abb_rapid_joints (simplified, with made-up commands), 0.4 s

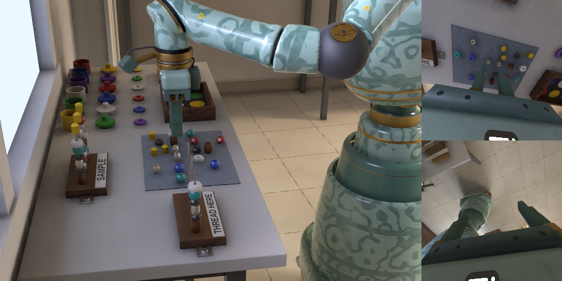R joints 2 120 20 136 -88 90 -157, 334 -307 276, 0 0 -100, 0 -100 0, 110. L joints 59 44 -43 83 103 -125 74, 546 354 70, 0 0 -100, 12 -99 0, 25. Torso joints 282. Camera 501 1329 520, -2 -90 -44, -100 2 -1
T_ROB_R: MoveAbsJ [1.5,120.3,20.2,135.7,-88.1,90.4,-156.9], v10, fine, tool0;
T_ROB_R: g_MoveTo 110.0;
T_ROB_L: MoveAbsJ [58.7,44.5,-43.0,82.9,103.3,-124.6,74.2], v10, fine, tool0;
T_ROB_L: g_MoveTo 25.4;
Set_torso [282.3];

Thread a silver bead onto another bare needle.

T_ROB_L: MoveAbsJ [56.5,41.3,-43.6,81.5,98.0,-120.6,72.7], v100, fine, tool0;
